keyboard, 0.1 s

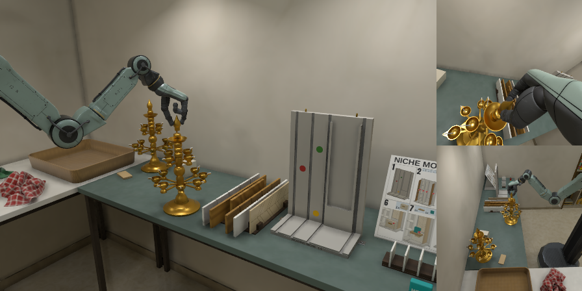R -174 300 1348, 1 100 7, 94 -3 33, 11, tips 20 36 148, 22 77 151, 8 54 76, -14 51 67. Base. Camera 1484, -1 29 96, 100 3 0

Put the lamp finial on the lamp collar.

> a1 s1 x11
